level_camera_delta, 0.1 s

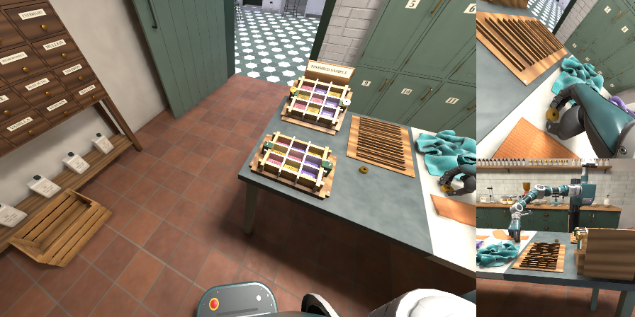R 731 541 305, 0 100 -1, 27 1 96, 26, tips 15 26 124, 23 67 126, 6 67 126, -10 40 66, -22 39 59. Base. Camera 559, 0 78 63, 100 1 0

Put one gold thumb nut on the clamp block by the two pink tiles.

R500500500500500500490t500510498i500495498m500495498r500500498l501500498
